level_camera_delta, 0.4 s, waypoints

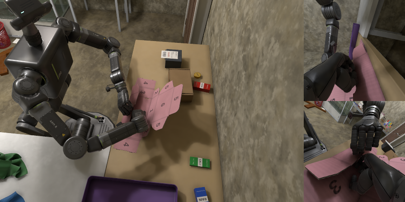R -76 1056 610, -1 100 8, -14 -8 99, 12, tips 16 28 103, 17 68 107, 7 43 73, -10 40 65, -21 39 58. L -106 1011 644, 60 70 -37, 25 28 93, 0, tips 16 -37 106, 19 -58 108, 7 -43 75, -10 -40 66, -22 -39 60. Base. Camera 1053, 1 81 59, 100 -1 0

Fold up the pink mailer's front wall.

R497511499500499501503t502497503i500501501m500500498r500500500l500500500 L443481532500500501543t503536506i496475507m500500500r500500500l500500500 B500500500
